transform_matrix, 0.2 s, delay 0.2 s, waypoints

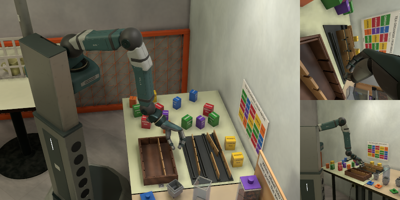R 201 -537 86, -34 -50 -80, 81 -58 2, 13, tips 15 32 124, 21 61 125, 4 61 125. Base. Camera -827 -1345 1356, 58 55 -60, 68 -73 -2
matrix: 0.471 0.814 -0.338 0.201 0.644 -0.580 -0.499 -0.537 -0.603 0.018 -0.797 0.086; gripper: 0.013; thumb: 0.015 0.032 0.124; index: 0.021 0.061 0.125; middle: 0.004 0.061 0.125
base: 0.000 0.000 0.000

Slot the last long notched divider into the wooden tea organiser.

matrix: 0.532 0.806 -0.260 0.263 0.606 -0.577 -0.548 -0.606 -0.591 0.134 -0.795 0.088; gripper: 0.014
base: 0.000 0.000 0.001
